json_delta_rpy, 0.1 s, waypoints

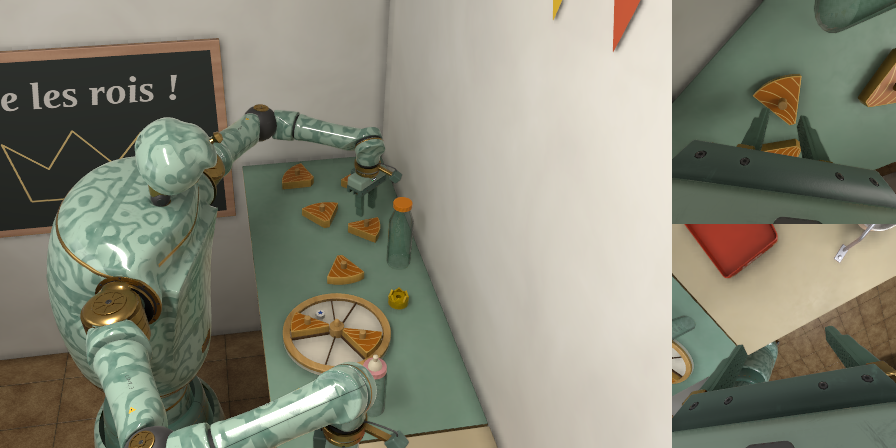R 523 -409 251, 0 0 -100, 0 -100 0, 110. L 458 537 89, 0 1 -100, -55 -84 -1, 40. Base. Camera 602 -1085 1293, -11 78 -61, 99 14 1

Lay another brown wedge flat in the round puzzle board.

{"right": {"position": {"x": -0.2, "y": -0.4, "z": -0.2}}, "left": {"position": {"x": 3.0, "y": 2.7, "z": -20.0}, "rotation": {"roll": 0.5, "pitch": -0.2, "yaw": -0.1}}, "base": {"forward": 0.1, "left": -0.9, "turn_left": 0.0}}
